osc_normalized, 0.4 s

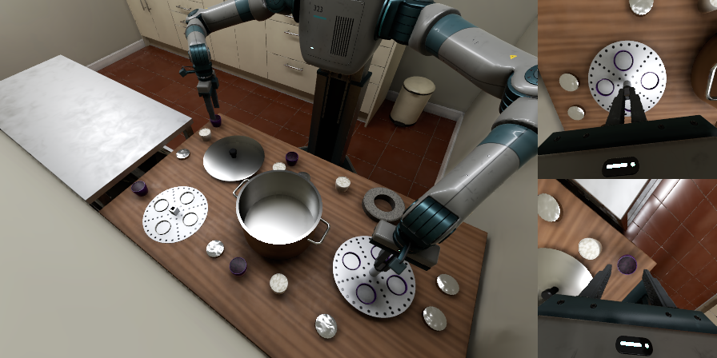R 400 -400 880, 0 0 -100, -87 -49 0, 72. L 679 467 902, -1 0 -100, 4 -100 0, 12. Base. Camera 1018 352 1586, -48 -36 -80, -56 83 -4

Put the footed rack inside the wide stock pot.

[0.000, 0.000, 0.000, 0.000, 0.000, 0.000, -0.12, 0.000, -0.006, 0.126, 0.000, 0.000, 0.000, 1.00, 0.000, 0.000, 0.000]
